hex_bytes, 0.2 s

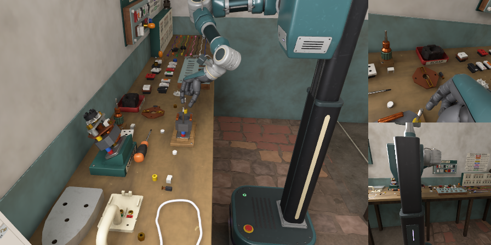R 10 463 933, -28 93 -24, -68 -1 74, 13, tips 15 27 125, 15 67 126, 7 44 70, -10 40 63, -22 40 57. Base. Camera 1375, 0 51 86, 100 0 0

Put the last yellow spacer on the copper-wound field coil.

84393B6757D28128AED867FF7E78008018108018007FE8138017FE8117F7802812800800800
